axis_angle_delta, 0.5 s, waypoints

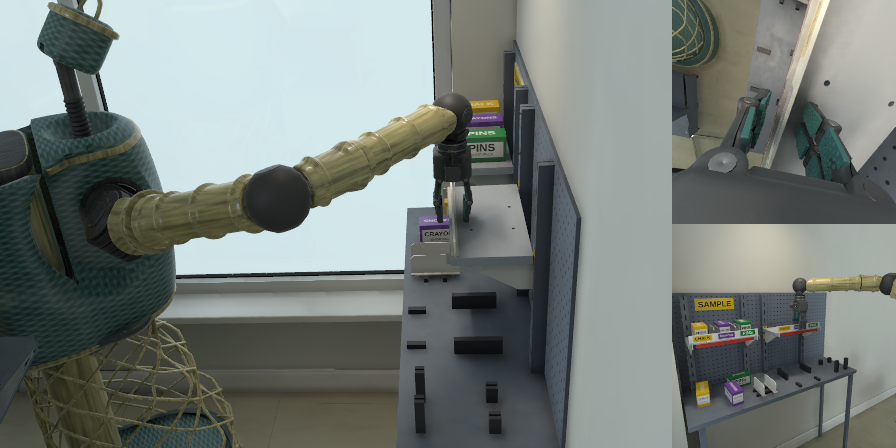R 753 -478 1086, 0 0 -100, 87 -50 0, 44. Base. Camera -29 -1779 1898, 32 82 -48, 91 -40 -9

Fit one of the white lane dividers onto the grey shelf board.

position: -1.0 3.1 5.4; rotation: 0.07 -0.40 -0.91 9.1
base: 0.0 0.0 0.0
